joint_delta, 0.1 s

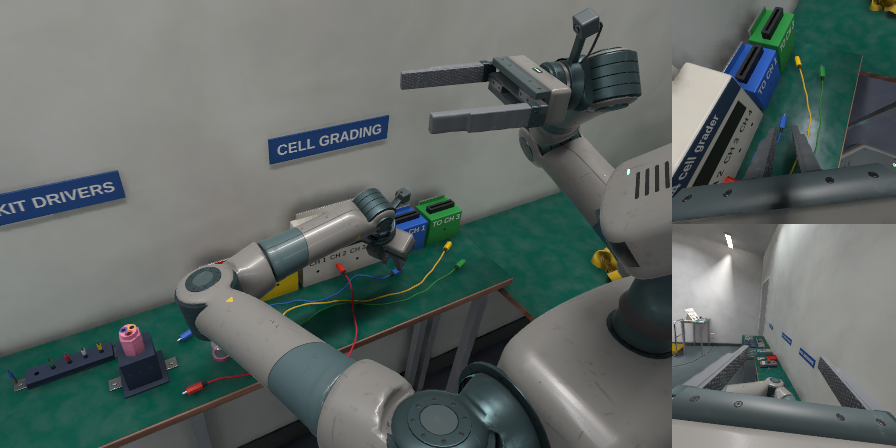R joints 94 17 -29 136 -109 75 53, 383 79 580, 33 94 -7, 95 -33 0, 128. L joints 77 23 -80 111 -112 72 26, 589 -68 70, 24 -44 -87, -88 -47 -1, 29. Torso joints 678. Camera -83 455 820, 70 -38 -61, -46 -89 3

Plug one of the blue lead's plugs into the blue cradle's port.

R500500500500500500499500 L483473482460470482506500
